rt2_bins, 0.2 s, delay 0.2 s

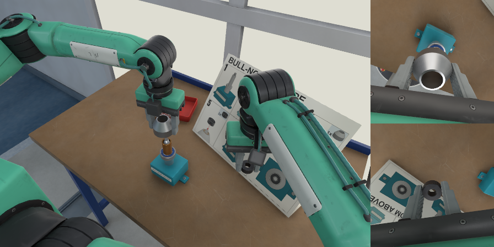R 407 -445 1014, 0 -1 -100, -31 95 -1, 29. L 458 -208 1011, 0 1 -100, 0 -100 -1, 57. Base. Camera 47 -446 1480, 66 28 -70, 37 -93 -2

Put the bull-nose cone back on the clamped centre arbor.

0 128 128 128 128 128 128 211 128 128 127 128 128 128 146 128 128 128
